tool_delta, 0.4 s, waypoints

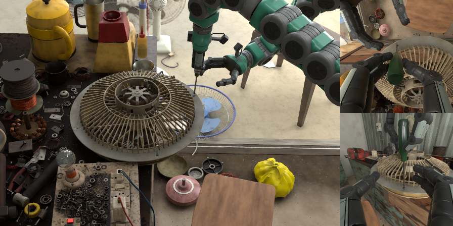R 166 1027 1309, -77 -1 -64, -64 -4 77, 66, tips 0 -42 145, 12 40 146, -12 41 147. L 115 973 1291, -4 100 6, -9 5 -99, 12, tips 0 17 144, 12 -14 146, -12 -10 146. Camera 1163, 2 67 74, 100 -3 0

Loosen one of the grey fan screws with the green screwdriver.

R500500499500501500501t500500500i500500500m500500500 L499501503500501500488t500483492i500515494m500513494
